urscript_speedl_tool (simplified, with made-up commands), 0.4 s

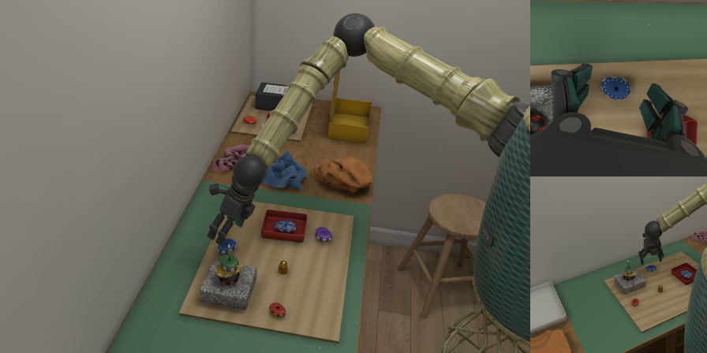R -79 1028 1279, -28 95 16, 50 1 86, 88. Camera 1112, 2 55 83, 100 -3 0

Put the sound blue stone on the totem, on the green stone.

speedl(in_tool([-0.003, 0.002, 0.038, 0.00, 0.00, 0.00]), a=5)
rq_move(60)
